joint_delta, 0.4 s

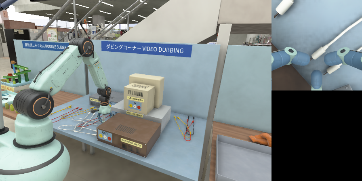R joints 3 39 110 1 25 -33, 453 -26 30, 0 0 -100, 87 49 0, 25, tips 0 -20 132, 18 10 132, -18 10 133. Torso joints 295. Base. Camera -428 -682 622, 87 41 -29, 43 -90 4

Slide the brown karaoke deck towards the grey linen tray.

R533499504498498470501t500500500i501500500m500500500 B500500501
